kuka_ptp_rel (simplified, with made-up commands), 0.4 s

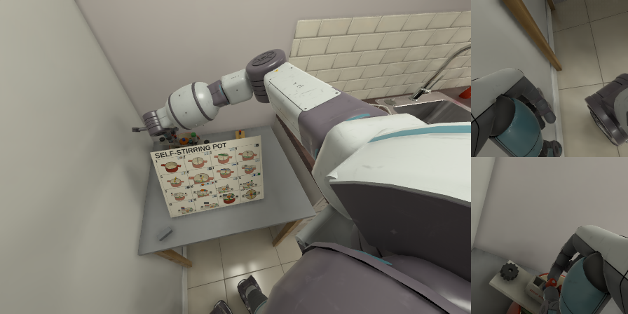R joints 92 29 -110 85 40 -74 110, 813 -150 917, 10 -4 -99, 81 -58 11, 0, tips 24 43 133, 27 71 135, 8 56 78. L joints -37 18 -9 113 2 -55 19, 77 222 560, -45 -1 -89, -89 0 45, 30, tips 21 -33 153, 30 -83 154, 6 -83 155. Torso joints 559. Base. Head -36 51. Camera 102 -45 1534, 51 -37 -78, -59 -81 0

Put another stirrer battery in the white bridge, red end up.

R: PTP_REL {A1 -0.06, A2 -0.08, A3 -0.02, A4 -0.13, A5 -0.02, A6 0.06, A7 0.01}
R: GRIP(0.0)
R: SET_thumb({thumb_x 0.4, thumb_y -2.7, thumb_z 1.0})
R: SET_index({index_x -0.4, index_y 1.6, index_z 0.9})
L: GRIP(29.8)
